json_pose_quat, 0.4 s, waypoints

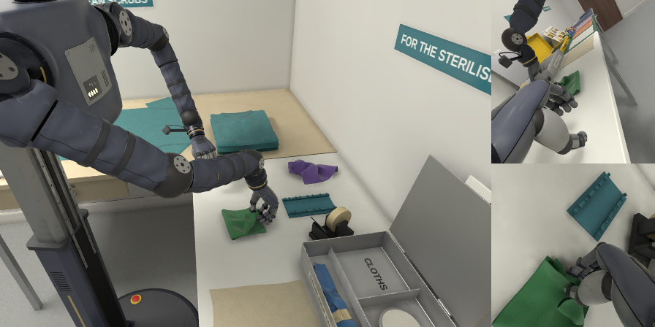R 471 128 877, -37 -13 -92, 87 30 -39, 2, tips 15 37 125, 21 53 126, 4 55 125, -12 60 122, -29 70 112. L 272 295 918, 16 -31 -94, -44 83 -34, 42, tips 15 -18 124, 21 -75 125, 4 -75 126, -13 -76 122, -28 -78 109. Base. Camera 496 -663 1611, -6 83 -56, 100 6 -1
{"right": {"position": [0.471, 0.128, 0.877], "rotation": [0.115, -0.568, -0.799, 0.162], "gripper": 0.002, "thumb": [0.015, 0.037, 0.125], "index": [0.021, 0.053, 0.126], "middle": [0.004, 0.055, 0.125], "ring": [-0.012, 0.060, 0.122], "little": [-0.029, 0.070, 0.112]}, "left": {"position": [0.272, 0.295, 0.918], "rotation": [0.041, -0.240, 0.955, -0.170], "gripper": 0.042, "thumb": [0.015, -0.018, 0.124], "index": [0.021, -0.075, 0.125], "middle": [0.004, -0.075, 0.126], "ring": [-0.013, -0.076, 0.122], "little": [-0.028, -0.078, 0.109]}, "base": [0.000, 0.000, 0.000]}

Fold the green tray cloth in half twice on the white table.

{"right": {"position": [0.476, 0.129, 0.875], "rotation": [0.081, -0.574, -0.807, 0.116], "gripper": 0.034, "thumb": [0.015, 0.023, 0.124], "index": [0.021, 0.071, 0.125], "middle": [0.004, 0.071, 0.125], "ring": [-0.012, 0.071, 0.122], "little": [-0.027, 0.073, 0.110]}, "left": {"middle": [0.004, -0.076, 0.125]}}
